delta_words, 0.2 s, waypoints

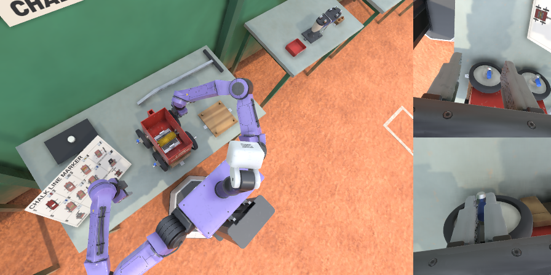R 15 1218 561, -1 100 0, 62 0 -78, 12. L -215 1060 97, 20 97 15, -63 0 78, 52. Base. Camera 1321, 14 93 32, 99 -15 0

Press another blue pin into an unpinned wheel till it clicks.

R up 3 open 18 L near 1 B500500500
